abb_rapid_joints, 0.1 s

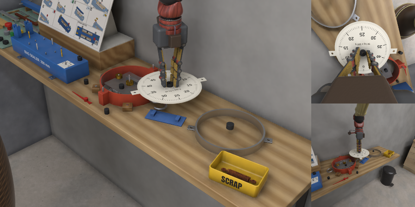R joints 22 36 28 69 0 47 103, 668 -255 106, 0 -1 -100, -82 57 0, 21. Torso joints 313. Camera -236 -845 723, 68 48 -55, 58 -82 0
MoveAbsJ [21.7,35.7,27.9,69.2,-0.4,47.0,103.2], vmax, fine, tool0;
g_MoveTo 21.5;
Set_torso [312.6];

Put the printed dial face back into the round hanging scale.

MoveAbsJ [17.1,33.6,29.0,71.5,-0.1,45.9,97.6], vmax, fine, tool0;
g_MoveTo 0.2;
